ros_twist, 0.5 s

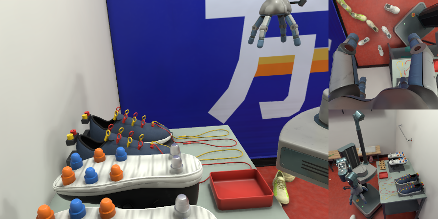R 410 -279 315, 0 0 -100, 0 100 0, 160, tips 0 -93 158, 93 0 158, 0 93 158, -93 0 158. Base. Camera -79 708 433, 72 -60 -34, -66 -75 -7

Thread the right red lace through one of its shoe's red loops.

twist: {linear: {x: 0.000, y: 0.000, z: 0.000}, angular: {x: 0.00, y: 0.00, z: 0.00}}
gripper: {position: 0.160}
thumb: {thumb_x: 0.000, thumb_y: 0.000, thumb_z: 0.000}
index: {index_x: 0.000, index_y: 0.000, index_z: 0.000}
middle: {middle_x: 0.000, middle_y: 0.000, middle_z: 0.000}
ring: {ring_x: 0.000, ring_y: 0.000, ring_z: 0.000}
cmd_vel: {linear: {x: 0.081, y: 0.000}, angular: {z: -0.019}}
